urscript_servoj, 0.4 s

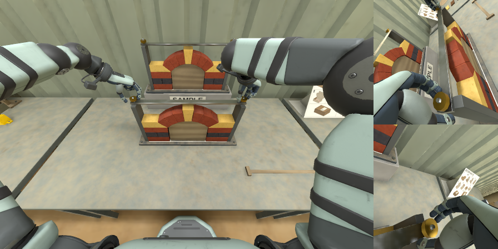R joints 149 0 24 82 64 -34 20, 564 -234 291, -1 -1 -100, 57 -82 0, 39, tips 13 14 105, 20 65 105, 5 66 105, -8 34 55. L joints 148 29 17 79 0 -56 -65, 564 231 289, 0 -1 -100, -50 86 0, 38, tips 12 -14 105, 20 -65 105, 6 -65 105, -8 -34 55. Torso joints 722. Base. Head 0 48. Camera 135 3 604, 67 0 -75, 0 -100 0
servoj([2.5978, 0.0053, 0.4159, 1.4275, 1.1167, -0.5981, 0.3532]) # right
rq_move(132) # right
set_thumb([0.013, 0.014, 0.105]) # right
set_index([0.020, 0.065, 0.105]) # right
set_middle([0.005, 0.066, 0.105]) # right
set_ring([-0.008, 0.034, 0.055]) # right
servoj([2.5881, 0.5126, 0.2969, 1.3782, 0.0055, -0.9796, -1.1396]) # left
rq_move(134) # left
set_thumb([0.012, -0.014, 0.105]) # left
set_index([0.020, -0.065, 0.105]) # left
set_middle([0.006, -0.065, 0.105]) # left
set_ring([-0.008, -0.034, 0.055]) # left
set_torso([0.722])
set_base([0.000, 0.000, 0.0000])
set_head([-0.0009, 0.8365])

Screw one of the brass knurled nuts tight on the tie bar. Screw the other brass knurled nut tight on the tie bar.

servoj([2.7496, 0.3439, 0.4049, 1.6915, 0.6534, -0.3796, -0.2548]) # right
rq_move(133) # right
set_thumb([0.012, 0.014, 0.105]) # right
set_middle([0.005, 0.066, 0.106]) # right
servoj([2.7600, 0.4169, 0.3219, 1.6805, 0.3979, -0.4603, -0.5415]) # left
rq_move(133) # left
set_base([0.000, 0.000, -0.0001])
